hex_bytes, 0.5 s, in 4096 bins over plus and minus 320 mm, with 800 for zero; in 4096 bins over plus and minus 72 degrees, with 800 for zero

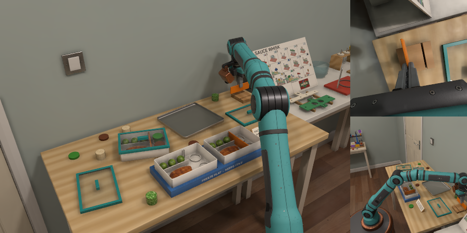R 321 737 1561, 15 98 9, 50 0 -86, 3. Base. Camera 812, -2 51 86, 100 4 0

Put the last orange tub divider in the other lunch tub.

5939EA6B87AE8039E6FFF800800800
